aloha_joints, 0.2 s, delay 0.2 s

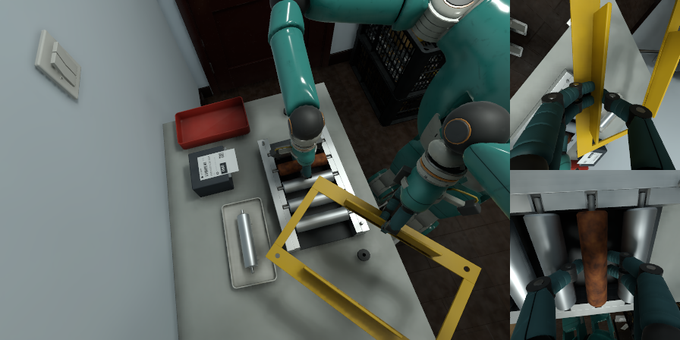R joints 93 71 -81 117 -93 80 -4, 424 -224 852, -3 -7 -100, -32 -94 7, 29, tips 0 -23 145, 12 23 146, -12 23 147. L joints 119 42 -76 122 -94 99 127, 407 35 1004, 37 15 -92, 85 35 40, 1, tips 0 11 145, 12 -7 146, -12 -7 146. Torso joints 439. Base. Camera 634 30 1547, -12 -41 -90, -84 52 -13
[2.075, 0.735, -1.324, 2.130, -1.646, 1.727, 2.217, 0.01, 0.000, 0.011, 0.145, 0.012, -0.007, 0.146, -0.012, -0.007, 0.146, 1.623, 1.235, -1.418, 2.045, -1.615, 1.401, -0.065, 0.23, 0.000, -0.023, 0.145, 0.012, 0.023, 0.146, -0.012, 0.023, 0.147, 0.439, 0.000, 0.000, 0.000]

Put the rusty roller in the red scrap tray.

[2.079, 0.732, -1.326, 2.134, -1.650, 1.732, 2.223, 0.00, 0.000, -0.019, 0.125, 0.012, 0.015, 0.134, -0.012, 0.013, 0.136, 1.686, 1.280, -1.364, 2.055, -1.524, 1.473, -0.092, 0.12, 0.000, 0.001, 0.135, 0.012, 0.003, 0.139, -0.012, 0.002, 0.139, 0.439, 0.000, 0.000, 0.000]
